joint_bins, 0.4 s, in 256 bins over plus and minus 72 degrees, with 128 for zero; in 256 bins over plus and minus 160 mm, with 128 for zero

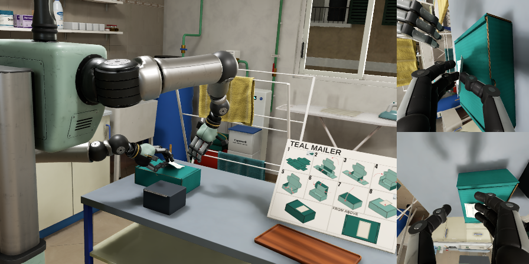R joints 100 26 -125 67 -43 30 -35, 686 -162 147, 9 37 -93, -100 7 -6, 45, tips 0 -32 145, 23 30 147, 0 30 146, -23 31 147. L joints 17 18 -57 105 19 -45 23, 589 -56 112, 80 -38 -46, -42 17 -89, 0, tips 0 2 143, 23 -22 146, 0 -11 145, -23 -23 146. Torso joints 838. Base. Camera -708 -869 639, 86 44 -25, 47 -88 5

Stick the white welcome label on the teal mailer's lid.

128 128 128 128 128 128 128 91 128 128 128 128 128 128 128 128 128 128 128 128 128 128 128 127 129 129 128 0 128 128 128 128 128 128 128 128 128 128 128 128 128 128 128 128
